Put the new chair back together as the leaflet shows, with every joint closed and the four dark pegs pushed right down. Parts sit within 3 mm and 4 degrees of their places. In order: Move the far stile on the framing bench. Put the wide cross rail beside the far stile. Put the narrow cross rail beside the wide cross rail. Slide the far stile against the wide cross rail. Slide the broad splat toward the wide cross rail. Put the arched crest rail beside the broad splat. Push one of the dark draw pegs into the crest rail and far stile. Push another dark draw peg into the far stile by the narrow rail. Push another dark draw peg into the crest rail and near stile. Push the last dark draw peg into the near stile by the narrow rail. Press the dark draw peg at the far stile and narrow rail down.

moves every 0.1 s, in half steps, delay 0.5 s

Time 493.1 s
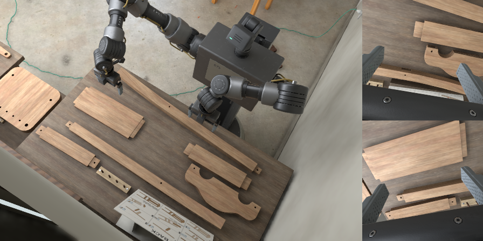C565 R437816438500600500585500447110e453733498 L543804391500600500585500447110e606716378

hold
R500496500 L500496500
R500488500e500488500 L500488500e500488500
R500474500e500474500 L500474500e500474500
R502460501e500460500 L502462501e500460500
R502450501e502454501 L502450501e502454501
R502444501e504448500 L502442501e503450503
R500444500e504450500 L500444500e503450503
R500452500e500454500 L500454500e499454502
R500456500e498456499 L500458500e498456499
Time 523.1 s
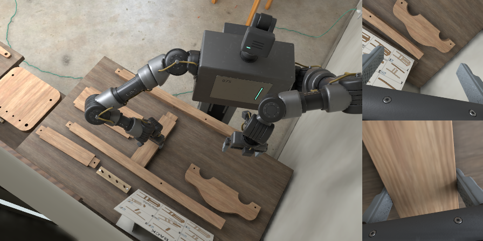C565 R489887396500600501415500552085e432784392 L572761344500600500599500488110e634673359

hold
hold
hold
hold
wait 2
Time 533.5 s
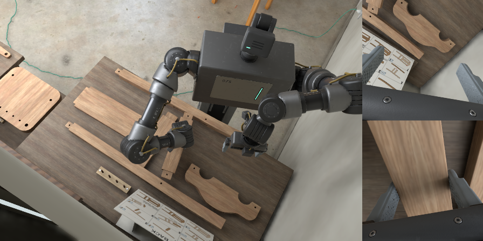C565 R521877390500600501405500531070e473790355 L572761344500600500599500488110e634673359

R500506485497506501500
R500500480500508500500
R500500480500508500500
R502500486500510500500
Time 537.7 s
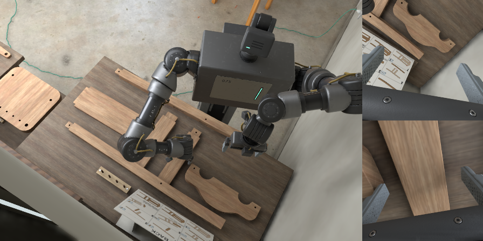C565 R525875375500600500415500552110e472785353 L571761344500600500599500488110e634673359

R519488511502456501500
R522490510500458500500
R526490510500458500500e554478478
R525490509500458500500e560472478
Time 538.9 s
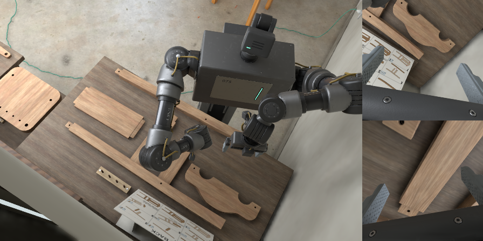C565 R537865380500600500403500475110e496774340 L572761344500600500599500488110e634673359

R524490511500458500500e553476493
R523490512500458500500
R524490511500458500500
R524490511500458500500
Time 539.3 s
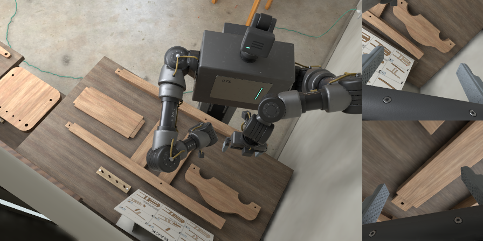C565 R541863382500600500414500448110e504772339 L572761344500600500599500488110e634673359

R525490509500458500500
R523490508500460500500
R520492509500466500500
R515494506500476500500
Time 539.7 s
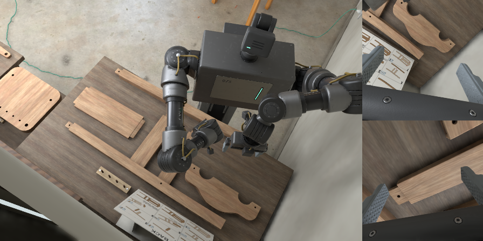C565 R546861384500600500433500426110e514769338 L572761344500600500599500488110e634673359

R505498502500488500500
R500500500
hold
hold
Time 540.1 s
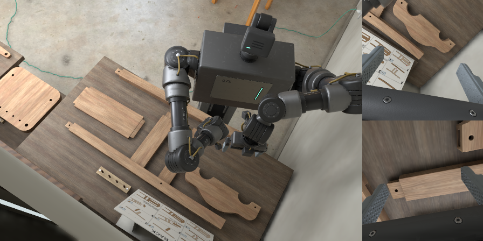C565 R550859386500600500455500411110e520768338 L572761344500600500599500488110e634673359

B499500499
B490500494
B475500484
B460501475
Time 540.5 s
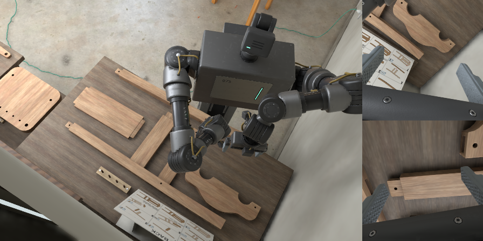C565 R551859386500600500460500408110e522768338 L572761344500600500599500488110e634673359

L498494519 B450501468
B447502467
B450502469
B459501476
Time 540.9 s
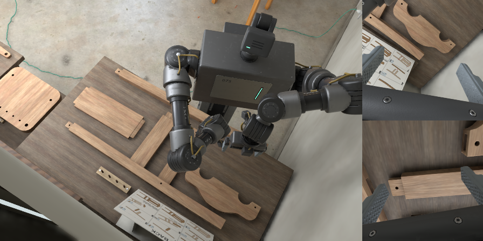C565 R551859388500600500459500409110e521768340 L571761345500600501599500487110e633673360

B474500486
B490500494
hold
hold
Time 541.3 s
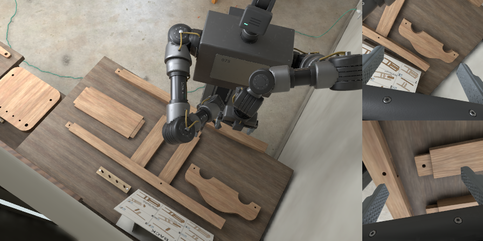C565 R549859417500600499449499414110e514768371 L565760373500600499597500477110e628673379

hold
hold
hold
hold
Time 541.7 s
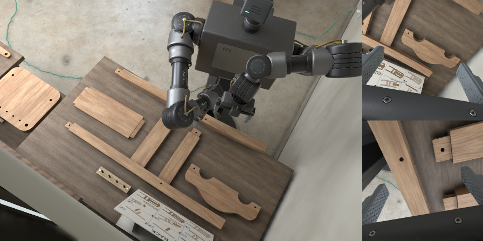C565 R550859423500600500447499415110e514768380 L564760378500600500597500474110e628673385

hold
hold
hold
hold
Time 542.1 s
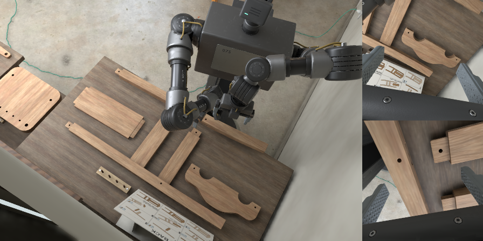C565 R550859423500600500447499415110e514768380 L564760379500600500597500474110e628673385

R498514519500498500464
R493532536
R488550556500496500500
R487560564500494500500
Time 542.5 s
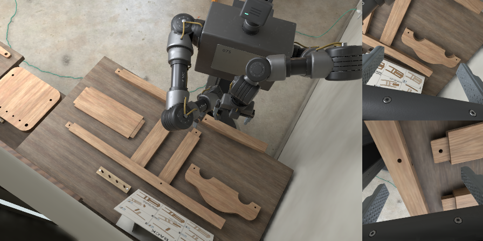C565 R550859422500600500447500415110e514768380 L564761378500600500597500475110e628673385

R488562562500494500500
R489562550500496500500
R493560532
R495558515500498500500
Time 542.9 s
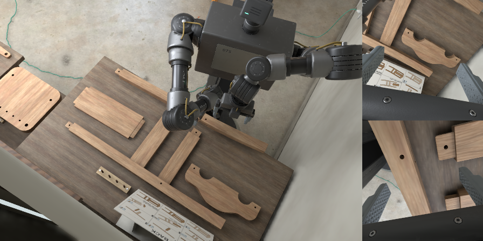C565 R549864429500600500448500414090e516776381 L564761378500600500597500474110e628673385

R498554504
R499546502
R500528500
R500510500
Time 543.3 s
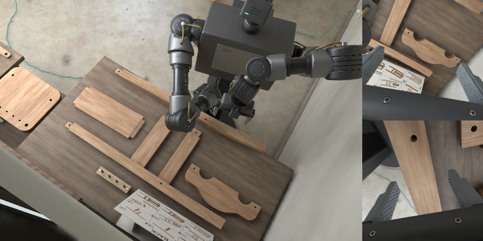C565 R547877439500600500451500413074e517792388 L564761378500600500597500474110e628673385

hold
R500500500501500498461
R500500500
R500500500500500500500
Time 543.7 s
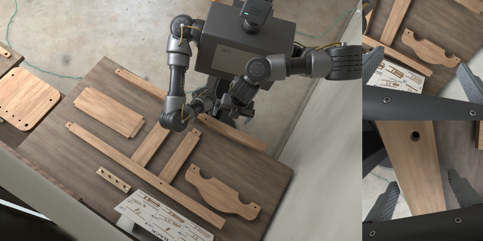C565 R546886439499600500451500413074e511799392 L564761378500600500597500474110e628673385

hold
hold
hold
R498500499
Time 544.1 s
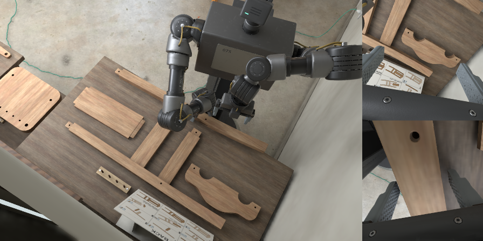C565 R546886439500600500452500413064e510799392 L564761378500600500597500475110e628673385

R491500496500502500500
R480498491
R475498482
R477498477e453492503
R483498475e452496505
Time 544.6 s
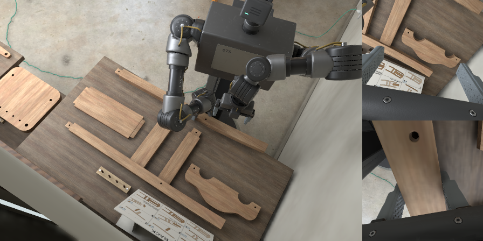C565 R546886439500600500451500413050e510799392 L564761378500600500597500474110e628673385

R485498476e452498509
R485498476500502500500
R486498476
R490498483
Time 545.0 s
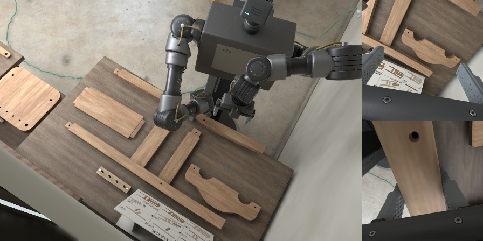C565 R543886437500600500451500413050e503798392 L564761378500600500597500475110e628673385

hold
hold
hold
hold
